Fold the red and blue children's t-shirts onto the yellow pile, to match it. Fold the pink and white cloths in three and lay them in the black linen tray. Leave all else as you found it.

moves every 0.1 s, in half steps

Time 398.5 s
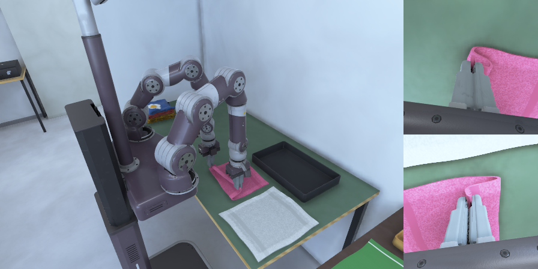C532 R526701461500600500412500452006e517575453 L495701502500600501588499547004e483575500

R479488491 L485492491498500500500
R477492489499500502500 L485492491
R477496489 L481494490
R474500486499500502500e502500510 L479496489500500502500
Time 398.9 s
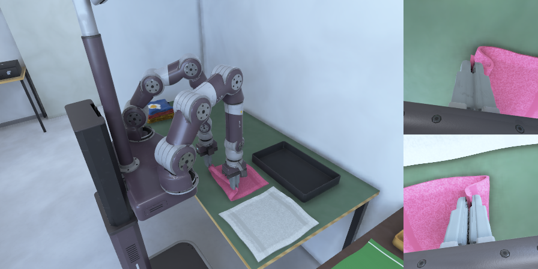C532 R521699459499600500412499452006e515573453 L492700500500600500588500547004e483573499

R469500485e501500512 L476496487501500504500
R467500484499500502500e496500507 L476496487
R467500482497500503500e488502503 L474498488499500502500
R467500484 L472498486499500504500
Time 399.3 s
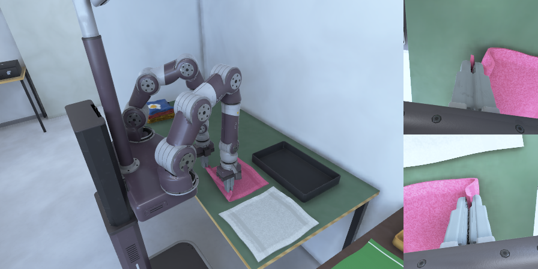C532 R515700455498600498412497452006e514573454 L487699498498600500588502547004e480572497

R471500485498500500500 L474498488
R473502484497500503500 L479498491500500502500
R479500489 L482498492500500502500
R483500492497500503500 L486496493499500504500
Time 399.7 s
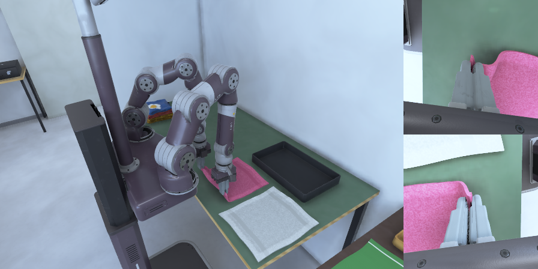C532 R509700453497600497412495452006e512573455 L483699496496600500588504547004e479572495

R491498496495500505500 L493494498500500508500
R500494500492500508500 L500492502499500513500
R511488503488500511500 L508488506498500515500
R516486506489500513500e505496497 L517486508498500517500e519496510
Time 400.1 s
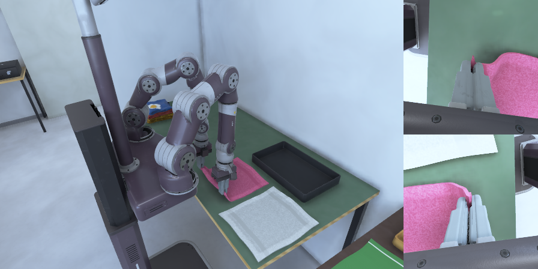C532 R509699453491599490413487453006e513573456 L483697496488599499587511547004e481571496

R517488508489500513500 L519486510499500519500
R519488510487500514500 L521488511498500517500
R519490510487500514500 L519492512498500517500
R519494510487500514500 L519496512497500519500
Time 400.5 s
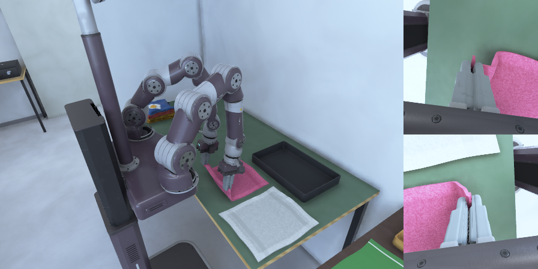C532 R514697455481596481415474455006e515573456 L488695498474597497585524547003e485572498

R517498508485500516500 L519498510497500521500
R517498508485500516500 L517498510497500521500
R517500508487500514490 L515500509497500519500
R514500507488500511500 L512500507498500517500
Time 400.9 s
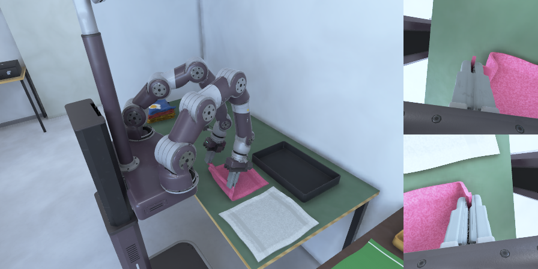C532 R518697457470591471419460458005e519579458 L493695500459591495580539546003e489578500

R509500504492500508500 L507500504499500513500
R505500503495500505500 L503498503500500506500
hold
hold
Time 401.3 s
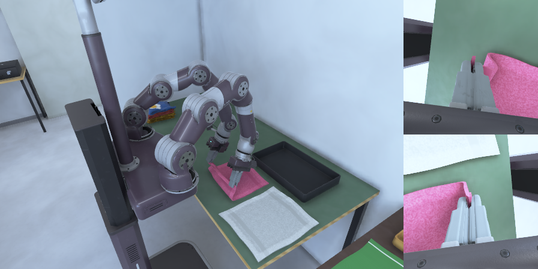C532 R520697458466588468420454460005e521582459 L494695501454588494577544546003e491581501

R498498499
hold
hold
R500500500 L500500500500500502500
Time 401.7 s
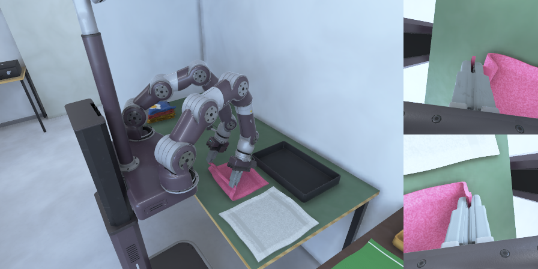C532 R520697458466588468420454460005e521581459 L494695501454588494577544546003e491581501

R502500501 L502502501
R507502504499500502500 L502504501
R512504507 L505506503499500502500
R517506508499502502500 L507508504
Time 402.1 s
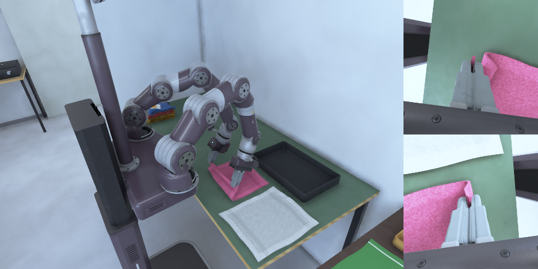C532 R522698459464587467421453461005e522583459 L495696502452588494577545546003e492583501

R517506508 L509510504499498502500
R515508509 L507512504
R512510507499500502500 L507512504500500502500
R512512507 L505512503500500502500
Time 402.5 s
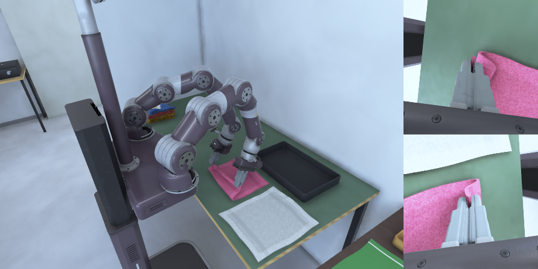C532 R525700461463586466422451462005e524587460 L497699503451587493576547546003e494587502

R512512507 L505512503
R510514506 L505514505
R510516506 L505514503
R507518504 L505516503498500500500
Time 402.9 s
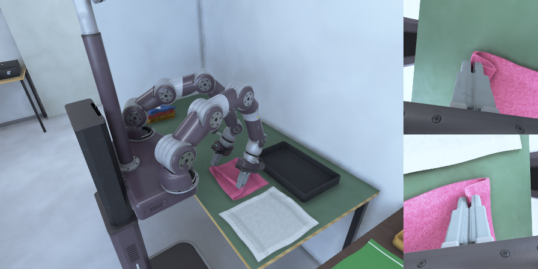C532 R528704462463586466422451462005e526592461 L499702504450586493575547546003e495591503

R507518504 L503516503
R505516503500500502500 L502516501
R505514503 L502514501
R502512501 L500508500
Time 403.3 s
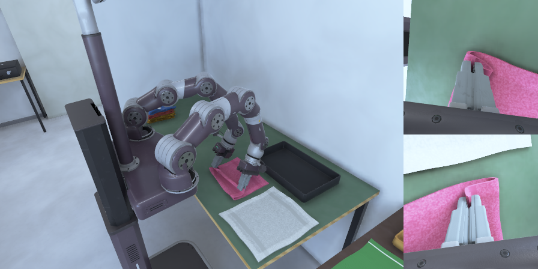C532 R530707463462586467422450462005e527596461 L500706504450586492575548546003e496595504

R500506500 L498504500
hold
hold
hold
R500498500501500498523 L500498500500500498527
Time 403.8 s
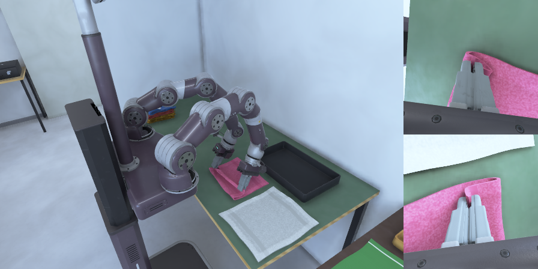C532 R530708463462586467422451461005e528597461 L500706504450586492575547546003e496595504

R500498502503500497500 L502498501501500496500
R502498501503500497500 L503496503500500494500
R505496503505500495500 L505494503500500492500
R507494504508500492500 L507494504501500489500
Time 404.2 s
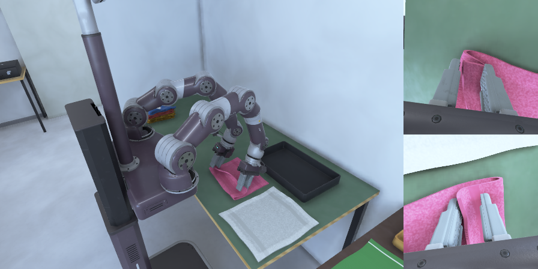C532 R531708464464588469421454460028e527595461 L501706505454589492577544546030e495593504

R507494504508500490500 L510494506501500489500
R505496503508500490500 L510494506501500489500
R505496503506500492500 L507494504501500489500
R503496503505500495500 L505496503
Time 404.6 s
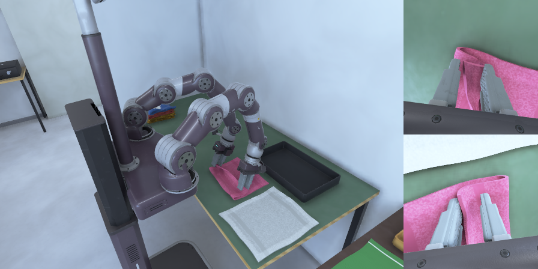C532 R532707465471592475418462458028e527592459 L503705506461592493581537546030e494590504

R502496501 L502496501501500496500
hold
L500498500
hold
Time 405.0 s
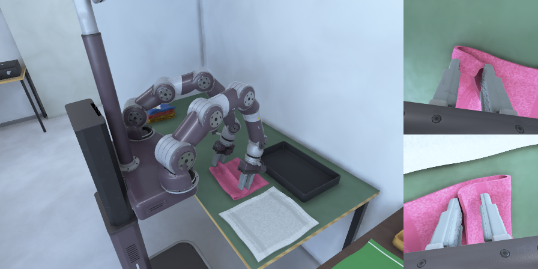C532 R533707465472593476417463457028e526591459 L504705506463593494581535546030e494589504

hold
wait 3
R500498502501500498500 L500498502500500498500
R503498503503500497500 L503500503499500496500
R508498506505500495500 L510500508500500494500
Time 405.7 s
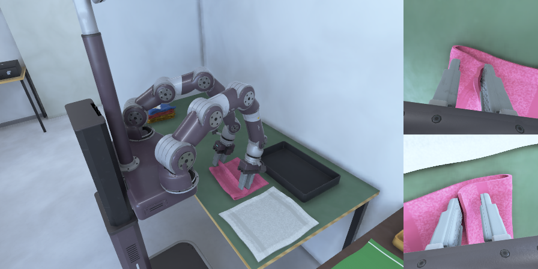C532 R533707465473593477417465457028e526591459 L505705507464593494582534546030e494589505

R515496509506500492500 L517500512501500489500
R519496510510500489500 L522500515503500487500
R521496511510500489500 L522500515502500485500
R522494513510500489500 L524498515500500485500
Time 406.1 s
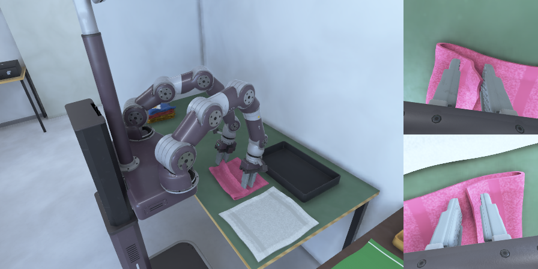C532 R537707467479596482415473455028e526589458 L509705510473596495584526547030e493588506

R522494513510500489500 L527498516500500485500
R521494511510500489500 L527498516502500485500
R522494513510500489500 L527498516503500487500
R522494513508500490500 L525496516503500489500
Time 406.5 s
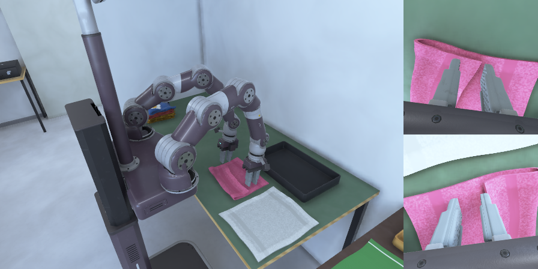C532 R543706470487599489413483453028e526587456 L516705513483598496587517547030e492587508

R521492511506500492500 L524496515503500489500
R519490510506500492500 L524492515501500489500
R519488510504500493500 L522490515502500491500
R517488510505500495500 L518488514502500493500
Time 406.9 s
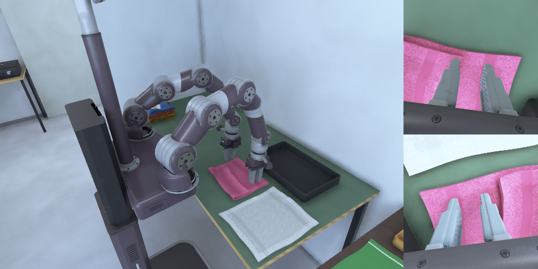C532 R548704473492599494412490453028e526585456 L521704517490599497588510547030e492587510

R513488509503500495500 L515486511500500494500
R509490504503500497500 L510488506
R505492503 L505492503501498498500
L502496501
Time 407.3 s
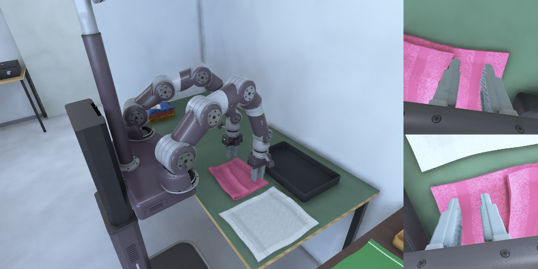C532 R550702474494600496412493453028e526584455 L524702519493600498588507548030e491586510

R498498500500500498500
hold
hold
R502498501500500500503 L500498502
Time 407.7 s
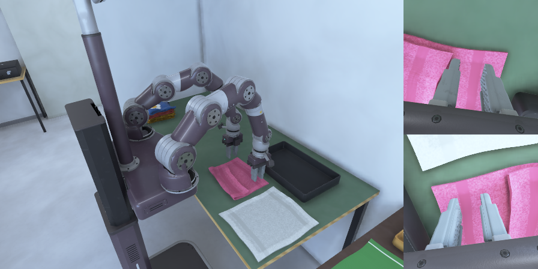C532 R550702474495600496412494453028e526584455 L524702519493600498588507548030e491586510

R509500502 L505500505500502498500
R516502504501500498500 L513502509501502496500
R520506505503502497500 L516504513501500496500
R522510507503502495500 L516508515501500496500
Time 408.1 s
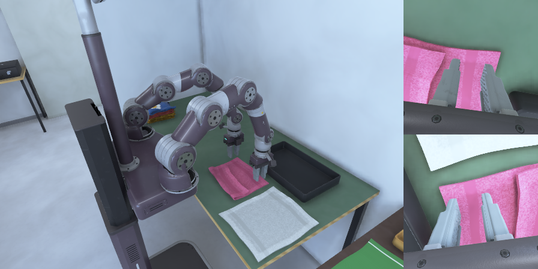C532 R553703475496600497412495453031e527586455 L527703521495600498588505547030e492587511

R523512509503500495500 L518512514502500493500
R516516506503500495500 L513516511
R511518503503500497500 L510518508501500496500
R507520502503500497500 L505522505
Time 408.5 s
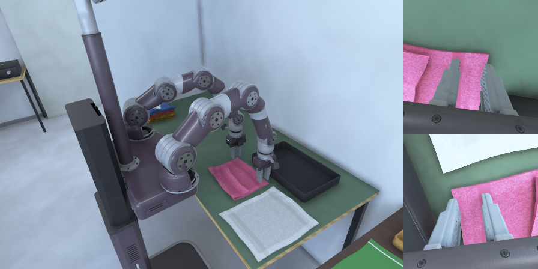C532 R558707477498600499412498453031e529590455 L530707523499600499588502547030e493591513

R505520503 L502522501501500496500
R500516500 L500516500
R500510500 L498508500
L500502500
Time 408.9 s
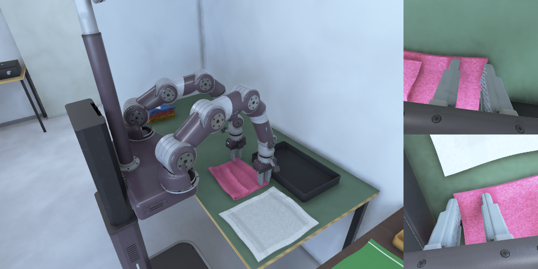C532 R559711477499600500412499453031e530593456 L531711524500600500588500547030e494594513

hold
R498498499
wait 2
R498500499 L498500500
R498502499 L498502500
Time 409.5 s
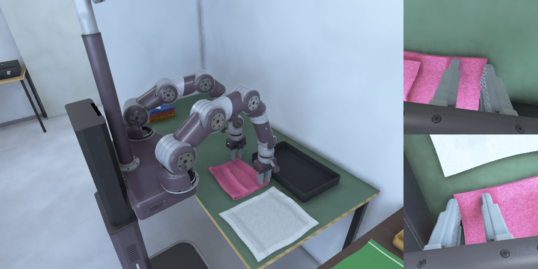C532 R559711477499600500412499453031e530593456 L531711524500600500588500547030e494595513

R498504500 L498504500
L498504499
R498502500500500498497 L498504499
R498504499 L498504499
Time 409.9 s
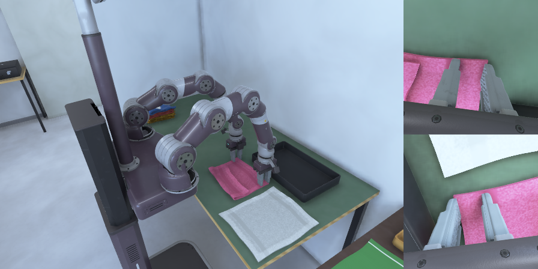C532 R559712477500600500412500453028e530594456 L531712524500600500588500547030e494596513

R498502499 L498504500
L498504500
R498502499
L498504499
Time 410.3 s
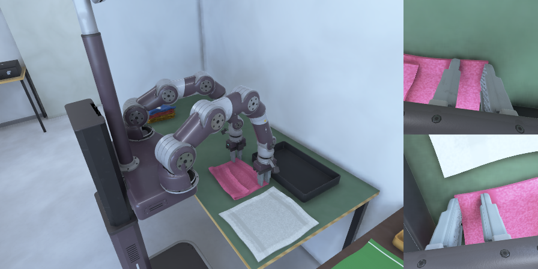C532 R559712477500600500412500453028e530594456 L531713524500600500588500547030e494596513

R498504499500498500503
L498502500
hold
R498502499500500502497
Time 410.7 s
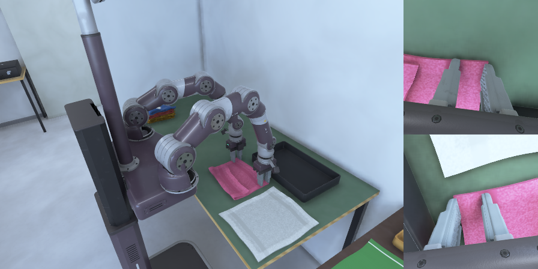C532 R559712477500600500412500452030e530594456 L531713524500600500588500547030e494597513

hold
hold
hold
hold
R493504496500500498490 L493502496500500500490
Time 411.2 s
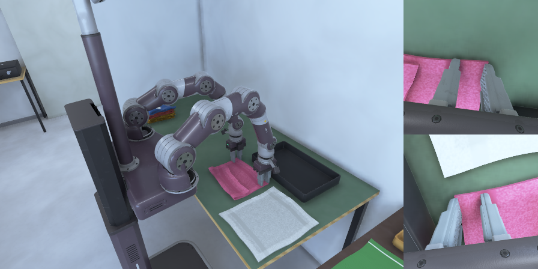C532 R559712477500600500412500453019e530595456 L531713524500600500588500547028e494597513

R488504493500500498490 L488502493500500500490
R483504492498500500491 L485502491500500500490
R483502492499500502491 L483502492500500500490
R488504493500500502494 L488504495500500500494
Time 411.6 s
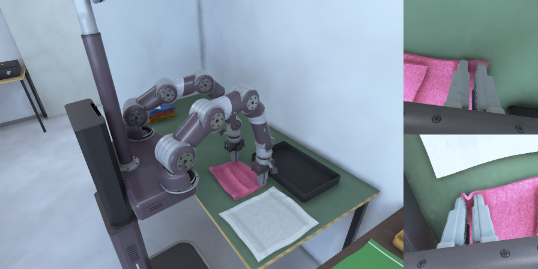C532 R556712476500600500412500453009e530593456 L528713522501600500588500547002e494595513

R495504495500500500494 L493502498500500502495
hold
hold
hold
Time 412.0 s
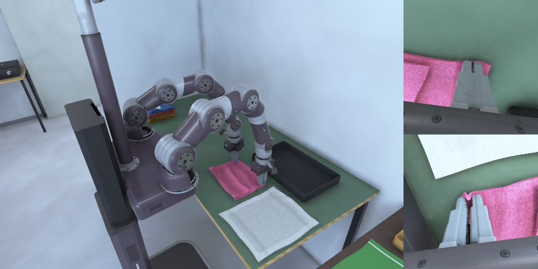C532 R556712476501600500412501453008e530593456 L528713522500600500588500547001e494595513

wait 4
L498500499
L498498499
L498492499
L500486500499500502500
L502484501500500506500
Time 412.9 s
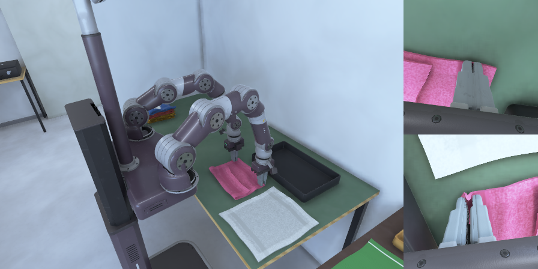C532 R556712476500600500412500453008e530593456 L528711522499600499588501547001e494594513

L504484501500500506495
L509486502500500506500
L509488504497500505500
L507492502499500504500
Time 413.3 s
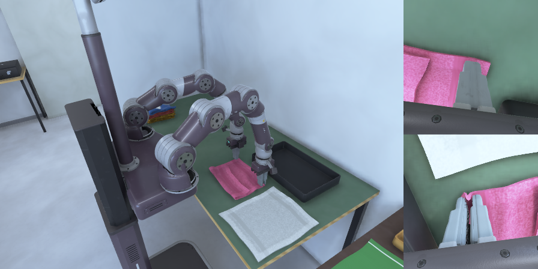C532 R556712476500600500412500453008e530593456 L530708523495600498588506547000e494594513

L504496501
hold
L500498500
hold
hold
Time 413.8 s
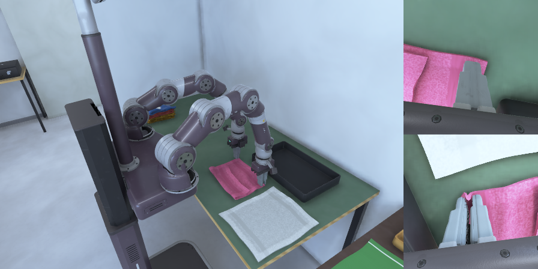C532 R556712476500600500412500453008e530593456 L531708523493600499588506547000e494595513

L502498500500500500534
L504498501
L508498500
L511498501498500500500
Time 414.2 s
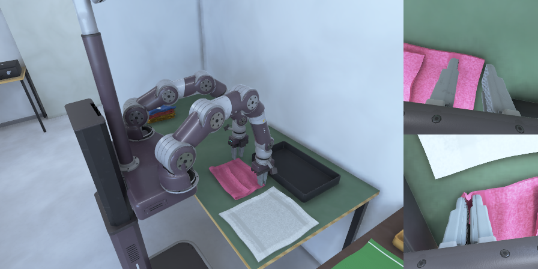C532 R556712476500600500412500453008e530593456 L533708523493600498588507547034e494596513

L506502500
L502506500
L500510500
L500512500
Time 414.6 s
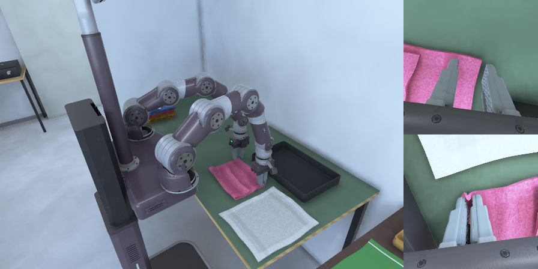C532 R556712476500600500412500453008e530593456 L533710524493600498588507547034e495598513

L500510500
L500506498
L498502499
hold
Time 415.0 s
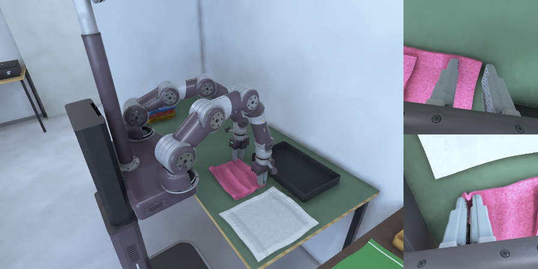C532 R556712476500600500412500453008e530593456 L533711524493600498588507547034e495599513

hold
hold
L500500500
L500502500
L498504499
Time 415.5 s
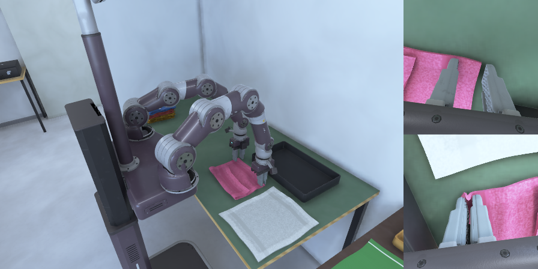C532 R556712476500600500412500453008e530593456 L533712524493600498588507547034e495600513

L498504499
L498504499
L500504498
L500504498
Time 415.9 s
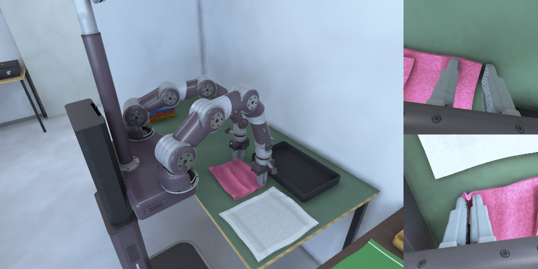C532 R556712476500600500412500453008e530593456 L533713524493600498588507547034e496601513

L498504500
L498504500
hold
hold
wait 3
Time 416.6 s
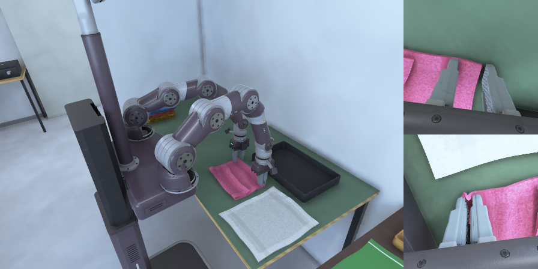C532 R556712476500600500412501453008e530593456 L533713524493600497588508547034e496601513

L493504496502500500466
L486504493
L483504492
L484506494
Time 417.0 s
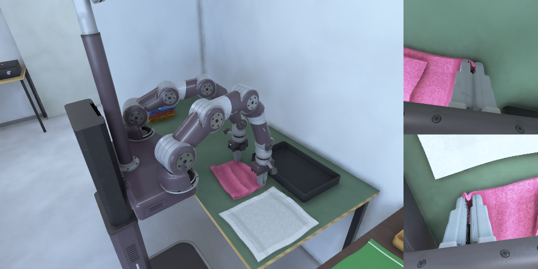C532 R556712476500600500412500453008e530593456 L531713522493600498588507547004e495600513

L488504495
hold
hold
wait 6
R498500499 L495502497500500498500
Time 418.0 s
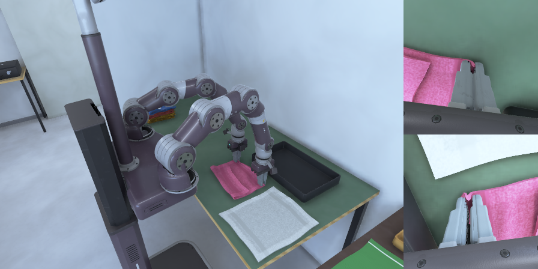C532 R556712476500600500412500453008e530593456 L531713522494600498588507547004e495599512

R495496497 L493498498
R495488497501500498500 L493492498501500496500
R495480497505500495500 L496484499502500493500
R493472496505500495500 L493478498502500491500
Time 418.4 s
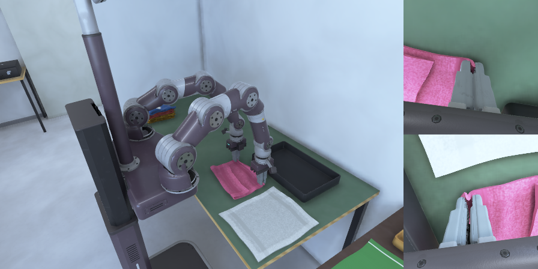C532 R555709475503600502412503453008e529590455 L530711522498600499588503547004e494596512

R491470496505500495500 L493476498501500489500
R488472495505500495500 L491476496503500489500
R488474493505500495500 L491476496504500491500
R486476493505500495500 L488478495502500491500
